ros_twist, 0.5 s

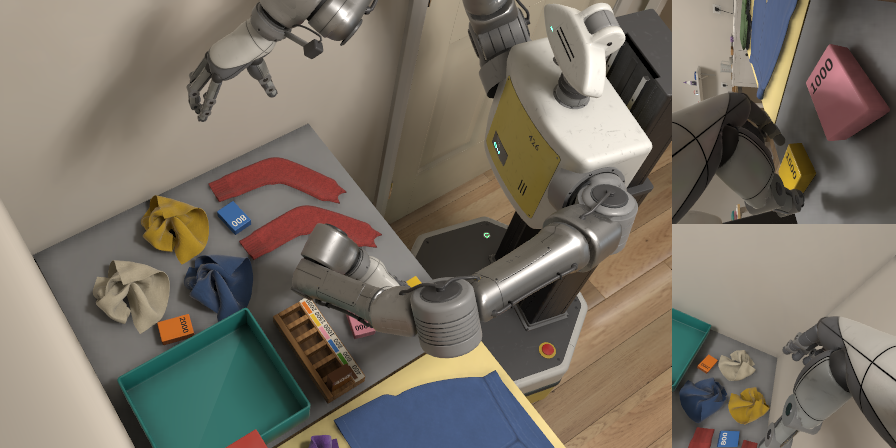R 677 -81 484, 0 0 -100, 100 0 0, 104, tips 9 -10 133, 25 112 135, 7 113 135, -11 113 131. L 410 141 28, -65 -17 -74, 26 -97 0, 40, tips 12 -12 134, 16 -89 136, 7 -47 80, -11 -43 71. Base. Camera 873 760 1504, -22 -47 -85, -94 34 6

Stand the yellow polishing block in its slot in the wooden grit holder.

right_twist: {linear: {x: 0.000, y: 0.000, z: 0.000}, angular: {x: 0.00, y: 0.00, z: 0.00}}
right_gripper: {position: 0.104}
right_thumb: {thumb_x: 0.000, thumb_y: 0.000, thumb_z: 0.000}
right_index: {index_x: 0.000, index_y: 0.000, index_z: 0.000}
right_middle: {middle_x: 0.000, middle_y: 0.000, middle_z: 0.000}
right_ring: {ring_x: 0.000, ring_y: 0.000, ring_z: 0.000}
left_twist: {linear: {x: 0.002, y: -0.001, z: -0.024}, angular: {x: 0.00, y: 0.00, z: 0.00}}
left_gripper: {position: 0.040}
left_thumb: {thumb_x: 0.000, thumb_y: 0.000, thumb_z: 0.000}
left_index: {index_x: 0.000, index_y: 0.000, index_z: 0.000}
left_middle: {middle_x: 0.000, middle_y: 0.000, middle_z: 0.000}
left_ring: {ring_x: 0.000, ring_y: 0.000, ring_z: 0.000}
cmd_vel: {linear: {x: 0.000, y: 0.000}, angular: {z: 0.000}}
